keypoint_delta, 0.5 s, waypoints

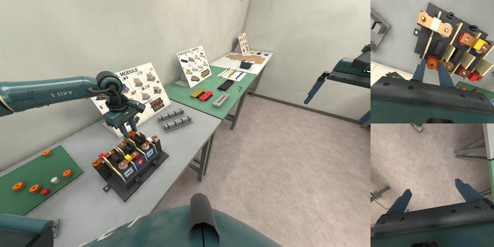R 427 200 296, 1 100 -1, -62 1 78, 110. L -226 363 360, 1 100 0, -44 0 -90, 31. Base. Camera 496, 0 66 75, 100 0 0

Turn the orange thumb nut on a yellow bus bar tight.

R500500500 L500499501557499506446501492 B500500500
